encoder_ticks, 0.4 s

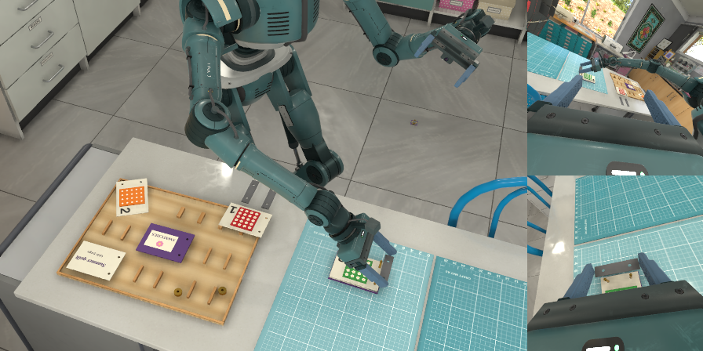R joints 79 37 -104 62 -76 19 -14, 696 -220 61, 65 39 -65, 51 -86 0, 79. L joints 24 20 11 106 -80 88 -27, 464 168 287, 23 -97 -7, -92 -24 32, 110. Torso joints 341. Base. Camera 1073 -884 1136, -52 43 -74, 63 78 0
2945,2474,865,2757,1178,2263,1886,79,2324,2276,2175,3258,1141,3044,1737,110,341,0,0,2048

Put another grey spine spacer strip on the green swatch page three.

2955,2503,847,2800,1160,2252,1916,72,2324,2276,2175,3258,1141,3045,1736,110,341,0,0,2048
